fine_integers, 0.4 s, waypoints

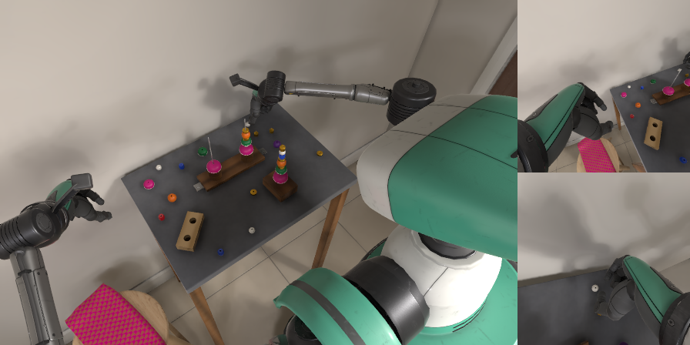R 710 -100 36, 8 31 -95, 77 -62 -13, 13, tips 17 27 106, 17 67 108, 7 44 75, -10 40 66, -22 39 60. L 528 390 221, 1 -42 -91, -100 0 -1, 13, tips 15 -27 124, 15 -66 125, 6 -44 74, -10 -40 66, -22 -39 59. Base. Camera 39 348 841, 48 -34 -81, -59 -81 -1
71001,-10019,3647,-26106,-12125,-3051,1349,1723,2677,10641,1726,6696,10753,652,4356,7459,-1016,4016,6630,-2157,3926,5979,52760,39002,22107,19828,-19863,4518,1302,1473,-2692,12415,1516,-6622,12521,646,-4368,7421,-978,-4040,6627,-2159,-3938,5933,0,0,0

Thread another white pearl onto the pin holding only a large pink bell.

71745,-9330,772,-26286,-11793,-3139,1354,1725,2824,10641,1719,6545,10754,652,4362,7475,-1020,4016,6634,-2067,3951,5970,52744,39007,22109,19817,-19855,4517,1299,1482,-2676,12418,1451,-6635,12562,641,-4359,7421,-979,-4045,6631,-2130,-3956,5928,20,-3,-1
